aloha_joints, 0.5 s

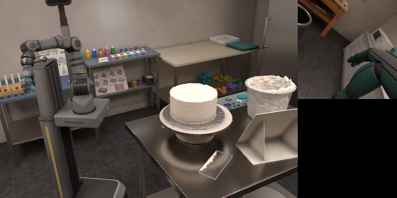R joints 72 -24 -39 104 8 60 -37, -63 -327 365, 1 -7 -100, 21 -98 7, 81, tips 13 -10 103, 18 89 104, 3 89 105. Torso joints 596. Base. Camera 766 -1546 895, -16 89 -42, 99 16 -4
[1.252, -0.426, -0.681, 1.822, 0.139, 1.054, -0.642, 1.00, 0.013, -0.010, 0.103, 0.018, 0.089, 0.104, 0.003, 0.089, 0.105, 0.596, 0.000, 0.000, 0.000]

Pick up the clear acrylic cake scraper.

[1.252, -0.427, -0.679, 1.823, 0.138, 1.054, -0.641, 1.00, 0.013, -0.010, 0.103, 0.018, 0.089, 0.104, 0.003, 0.089, 0.105, 0.596, 0.022, -0.144, 0.306]
